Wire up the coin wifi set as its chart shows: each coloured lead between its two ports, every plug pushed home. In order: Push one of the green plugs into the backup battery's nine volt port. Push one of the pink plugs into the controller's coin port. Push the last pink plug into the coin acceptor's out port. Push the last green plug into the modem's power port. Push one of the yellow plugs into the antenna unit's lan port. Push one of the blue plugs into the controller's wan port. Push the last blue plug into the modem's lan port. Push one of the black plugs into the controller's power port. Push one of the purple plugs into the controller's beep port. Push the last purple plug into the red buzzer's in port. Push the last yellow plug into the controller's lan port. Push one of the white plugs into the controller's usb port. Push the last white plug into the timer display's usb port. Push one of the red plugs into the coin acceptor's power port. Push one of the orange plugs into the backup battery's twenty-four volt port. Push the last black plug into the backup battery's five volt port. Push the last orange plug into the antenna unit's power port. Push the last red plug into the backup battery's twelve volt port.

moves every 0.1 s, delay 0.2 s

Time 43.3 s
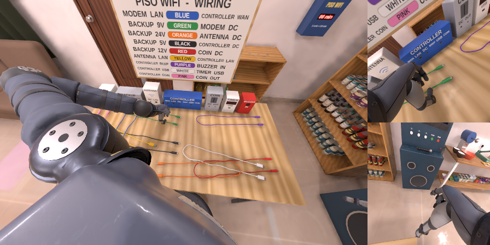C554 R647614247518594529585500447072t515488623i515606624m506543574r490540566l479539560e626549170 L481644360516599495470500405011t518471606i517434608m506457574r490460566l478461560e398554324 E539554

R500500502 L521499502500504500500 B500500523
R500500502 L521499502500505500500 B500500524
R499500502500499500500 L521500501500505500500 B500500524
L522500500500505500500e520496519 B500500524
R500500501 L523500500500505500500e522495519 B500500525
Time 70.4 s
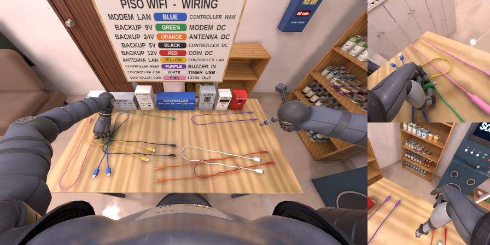C554 R609615331497594534600500508072t515488623i515606624m506543574r490540566l479539560e639550257 L387657345482598504524501597009t518471607i518437605m506457574r490460566l479461559e395576298 E500554

hold
Li496492507
hold
Li496492507
Li496491507
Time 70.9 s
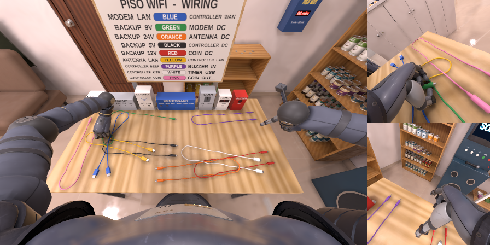C554 R609615331497594534600500508072t515488623i515606624m506543574r490540566l479539560e639550257 L387656345482598504524501597010t518471607i518436606m506457574r490460566l479461559e395576298 E500554

hold
Li496491507
hold
Li496490507
hold
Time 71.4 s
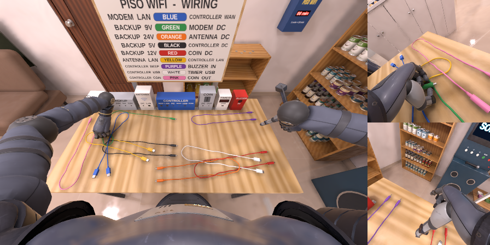C554 R609615331497594534600500508072t515488623i515606624m506543574r490540566l479539560e639550257 L387656345482598504524501597010t518471607i518436607m506457574r490460566l479461559e395576299 E500554

hold
L510509499t500495500i499502503
L513508498i500504501
L512508499i500504501
Lt500498500i499497502
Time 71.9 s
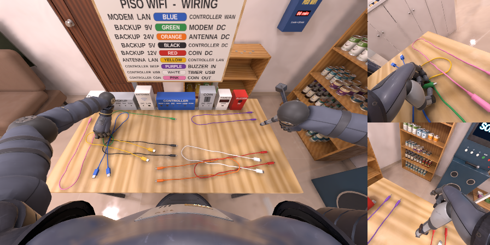C554 R609615331497594534600500508072t515488623i515606624m506543574r490540566l479539560e639550257 L389656344482598503524501597007t518469607i518438607m506457574r490460566l479461559e395576298 E500554

Li499496502
Lt500502499i499499502
Lt500499498i500503501m500500499r500499498l500500499
Lt500495497i500505501m500500497r500500497l501500497
Lt501494497i501505500m500500497r500500497
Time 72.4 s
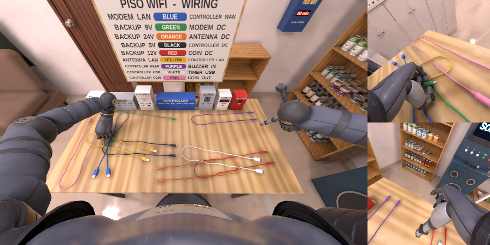C554 R609615331497594534600500508072t515488623i515606624m506543574r490540566l479539560e639550257 L390657344483598504524500597003t517467606i519441604m506457573r490460566l478461559e395576298 E500554

Lm500500497r500500497l501499497
Lt501495498i500505501m500500497r500500497
Lm500500497r500500497l500500498
Lm500500497r500500497l500500498
Lt500495498m500500497l500500498
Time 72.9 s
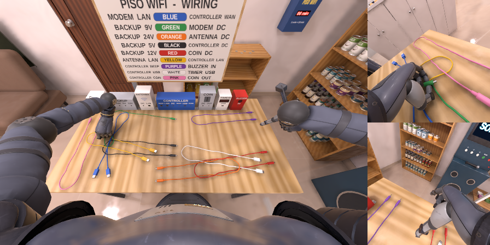C554 R609615331497594534600500508072t515488623i515606624m506543574r490540566l479539560e639550257 L390657344483598504524500597000t518465605i519442604m506457569r490460561l479460555e395576298 E500554

Lm500500497r500499497l500499498
Lm500500497l500499498
L503505503t501493497i501506500m500499498
L503502503t501491496i501508499r500499499l500499499
L502497503t501491495i501509498m500499499
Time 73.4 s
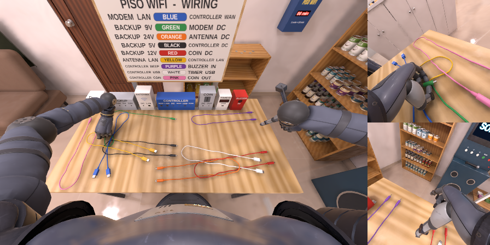C554 R609615331497594534600500508072t515488623i515606624m506543574r490540566l479539560e639550257 L390657344483598504524500597000t518465605i519442604m506457564r490459557l478459552e395576298 E500554

L501491503501501500500t501490495m500499499r500499499
L501485503501503500500i502509497r500499499
L500483503500507500500i502510496r500498499
L500485503500512501500
L500490505501515502500
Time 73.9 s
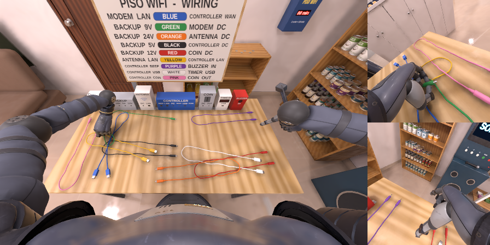C554 R609615330497594534600500508072t515488623i515606624m506543574r490540566l479539560e639550256 L391652344484598505527499596000t518464605i519443607m506455563r490458556l478458551e393574297 E500554

L500493507501517502500
L500494507501518501500
L500494507501518501500
L500496507501518502500
L500497507501518502500
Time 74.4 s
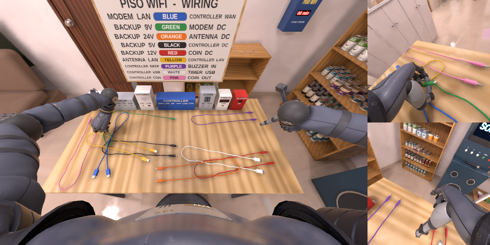C554 R609615330497594534600500508072t515488623i515606624m506543574r490540566l479539560e639550256 L391647348484598512554499584000t518465606i520443607m506455563r490457556l478458551e390570296 E500554

L500498507501518501500
L500499506501518501500
L500499507502518501500
L499499507502518501500
L499498507502518501500
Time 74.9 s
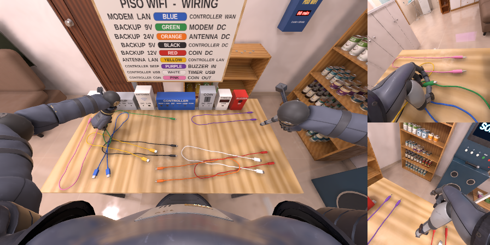C554 R609615330497594534600500508072t515488623i515606624m506543574r490540566l479539560e639550256 L391646352487597519581499559000t518465606i520443607m506455563r490457556l478458551e387567293 E500554

L500499507501518501500
L500499507501518501500
L500499507502518501500
L500498506502518500500
L500498507502518500500
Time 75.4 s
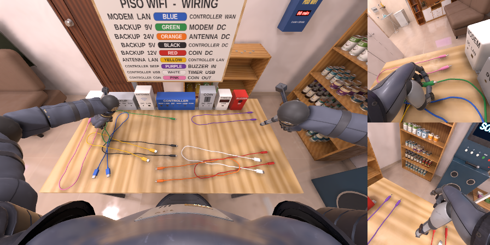C554 R609615330497594534600500508072t515488623i515606624m506543574r490540566l479539560e639550256 L392645356493596525596500529000t518465606i520444607m506455563r490457556l478458551e383565289 E500554

L500499509502517500500
L500499511502515500500
L500499515501511500500
L500499518501507500500
L500500517
